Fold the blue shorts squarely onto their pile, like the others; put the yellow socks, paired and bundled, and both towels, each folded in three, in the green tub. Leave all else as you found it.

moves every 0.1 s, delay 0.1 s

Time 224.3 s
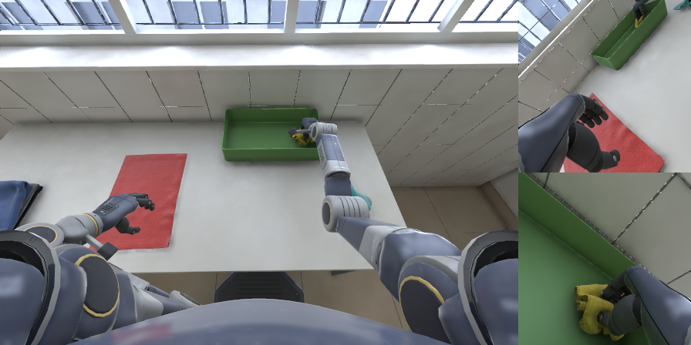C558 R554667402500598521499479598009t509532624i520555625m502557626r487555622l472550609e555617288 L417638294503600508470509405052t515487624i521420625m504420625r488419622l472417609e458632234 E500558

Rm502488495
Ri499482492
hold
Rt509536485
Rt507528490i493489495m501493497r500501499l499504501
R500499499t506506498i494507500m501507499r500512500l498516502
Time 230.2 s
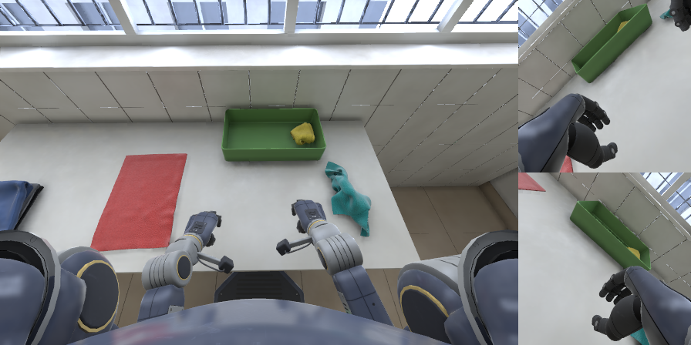C558 R533652294498599510487490599031t515524624i521570625m504570625r487570622l472572609e562613193 L469654287501600508485508401031t515476624i521430625m504430625r488430622l473427610e470597182 E500558

R495510477499499500500 L517505496501499500500e498493495
R497505489 L508503499e498497497
R499502497499500500500 L502501500
hold
hold
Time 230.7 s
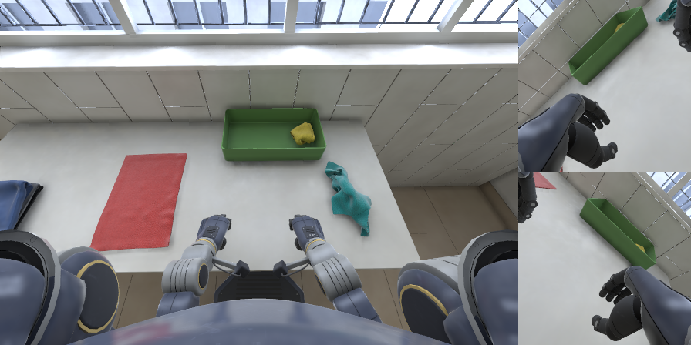C558 R531655286498600509486491599031t515524624i521570625m504570625r487570622l472572609e563602183 L475655286501600509486509401031t515476624i521430625m504430625r488430622l473427610e470593180 E500558

hold
hold
L499501501
R500500501 L498501501
hold
hold
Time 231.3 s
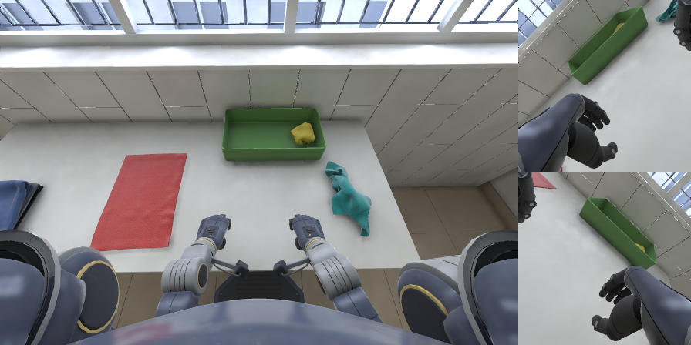C558 R531656286498600509486491599031t515524624i521570625m504570625r487570622l472572609e563602183 L475655286501600509486509401031t515476624i521430625m504430625r488430622l473427610e469594180 E500558

hold
B500502500
B500508500
B500517501
B500527502
R496500500500500499500 B500536502
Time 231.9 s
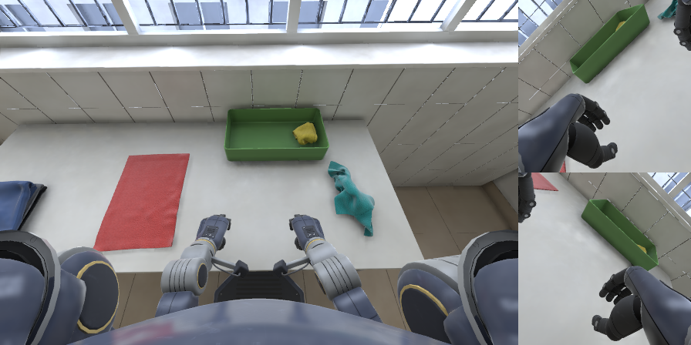C558 R530656286498600509486491599031t515524624i521570625m504570625r487570622l472572609e563603183 L474655286501600509486509401031t515476624i521430625m504430625r488430622l473427610e469594180 E500558

B501543502
B501550503
B500556503
B500560503
B500564503
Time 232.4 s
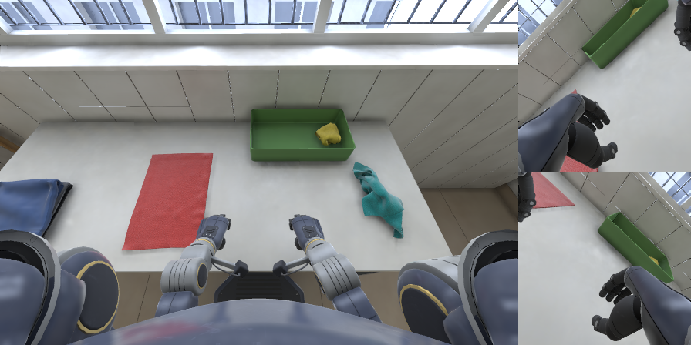C558 R531656286498600509486491599031t515524624i521570625m504570625r487570622l472572609e566603183 L474655286501600509486509401031t515476624i521430625m504430625r488430622l473427610e472594180 E500558

B500567504
B501568504
B501568504
B500567503
B500565503
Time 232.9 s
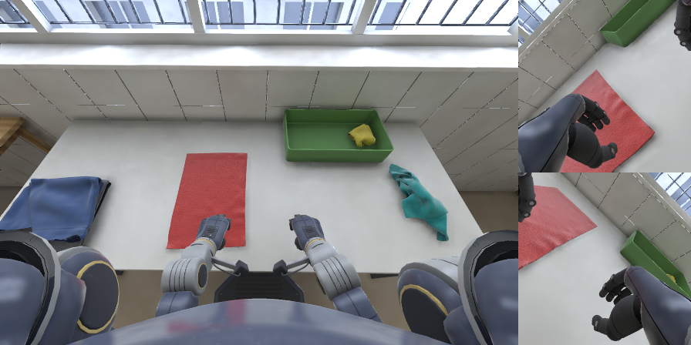C558 R531656286499600509486491599031t515524624i521570625m504570625r487570622l472572609e567603183 L475655286501600509486509401031t515476624i521430625m504430625r488430622l473427610e473594180 E500558

B501561503
B501556503
R501500501 B500550503
B500543503
B500535502
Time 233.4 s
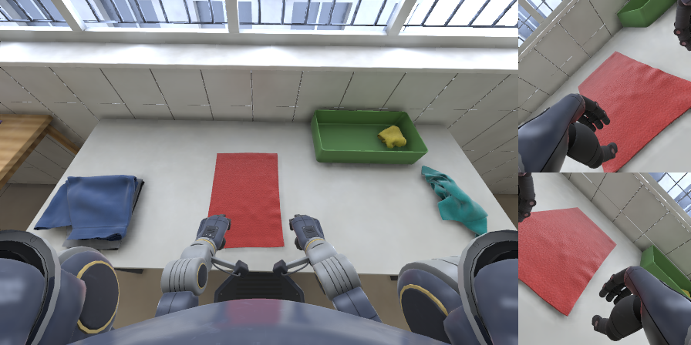C558 R531656286499600509486491599031t515524624i521570625m504570625r487570622l472572609e566603183 L475656286501600509486509401031t515476624i521430625m504430625r488430622l473427610e472594180 E500558

B500527501
B500519501
B500509501
hold
hold
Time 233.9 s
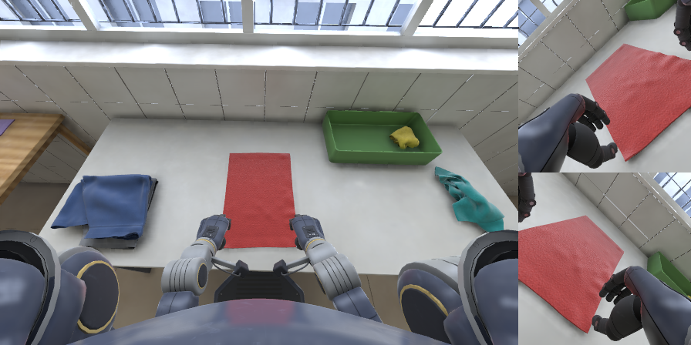C558 R532656286499600509486491599031t515524624i521570625m504570625r487570622l472572609e564603183 L475656286501600509486509401031t515476624i521430625m504430625r488430622l473427610e471594180 E500558

R502505498 L503504498 B500500500
R500509496 L502510496
R500515495 L501515494
R501519494 L502519493
R502521495500499500500 L504521494500499500500
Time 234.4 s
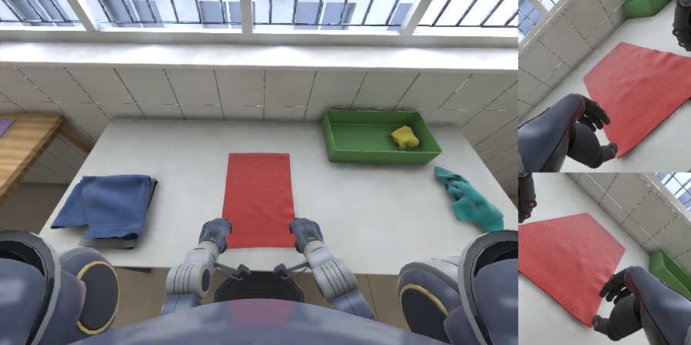C558 R532661284499600508486491599031t515524624i521570625m504570625r487570622l472572609e563601182 L476660284501600509486509401031t515476624i521430625m504430625r488430622l473427610e469593179 E500558

R502522496 L503522496
R501522498 L502522498
R500521500 L500521500
R499516501 L499517500
R499511500 L499511500
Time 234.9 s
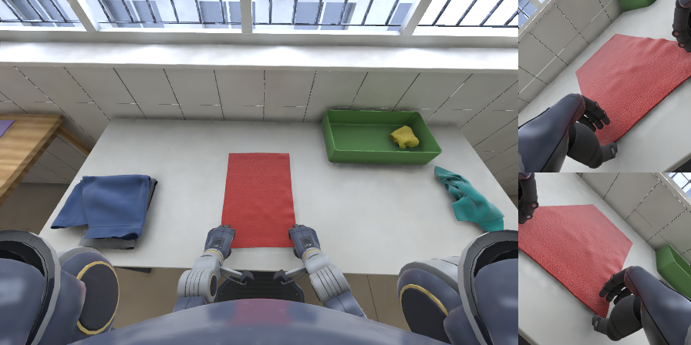C558 R532672283499600508485491599031t515524624i521570625m504570625r487570622l472572609e562602182 L477672283501600509487509401031t515476624i521430625m504430625r488430622l473427610e468595181 E500558

R500506500 L500506500
hold
hold
Rt501499501
Rt501503501i500496500m500496500r500496500l500496500 Lt500497501i500504500m500504500r500505500l500503500
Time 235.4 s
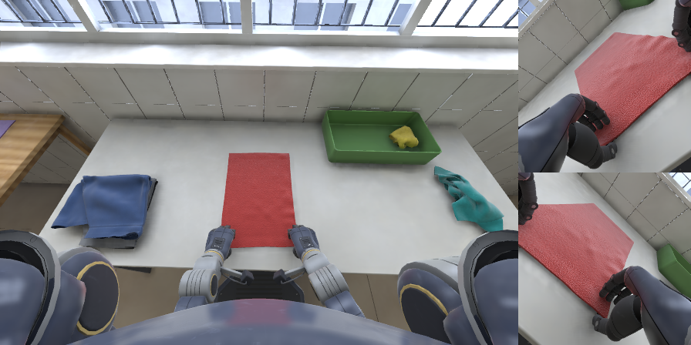C558 R532673284498600509485491599031t515524624i521570625m504570625r487570622l472572609e562603184 L477673283501600509487509401031t515476624i521430625m504430625r488430622l473427610e468596182 E500558

R500505501501500500500i500495500m500495500r500495500l500495500 L500504501i500505500m500505500l500504500
R500506502t500505500i500495500m500495500r500495500l500495500 L500504503501500500500t500496500i500505500m500505500r500506500l500504500
R500506503502500500500t500506500i500494500m500495500r500495500l500494500 L500505504502500500500t500494500i500505500m500505500r500506500l500505500
R500506505503500500500t501507500i500495500m500495500r500495500l500494500 L501505505503500500500i500505500m500505500r500506500l500505500
R500507505503500500500i500494500m500495500r500495500l500494500 L501505505503500500500t500493500i500505500m500505500r500506500l500505500
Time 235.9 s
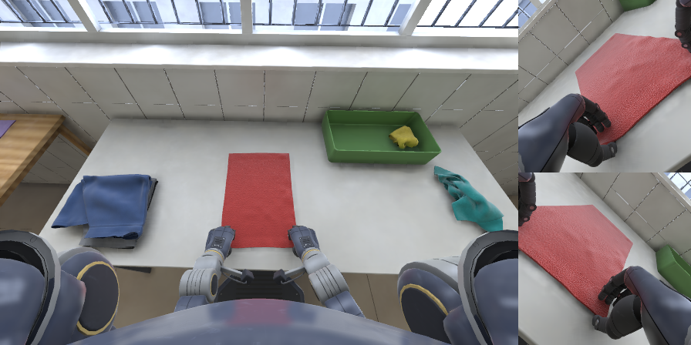C558 R532673284498599511485489598023t514525625i521563626m504564625r487563622l472565609e562603184 L477673284501599510487510401023t515475625i521436625m504436625r488438622l473433610e468597182 E500558

R500507505503500500500t501508499i500494500m500495500r500495500l500494500 L500505504503500500500t500493499i500505500m500505500r500506500l500506500
R500507504504500500500t501509499i500494500m500495500r500495500l501494500 L500506504504500499500t500493499i500505500m500505500r500506500l500506500
R500507504505500500500i500494500m500495500r500495500l501494500 L500505504505500499500t500493500i500506500m500505500r500506500l500506500
R500507503504500500500t500506500i500494500m500495500r500494500l500494500 L500505503i500506500m500506500r500506500l500506500
Rt500505500i500493499m500494500r500494500l500494500 L500505502502501500500t500496500i500506500m500506500r500506499l500506500
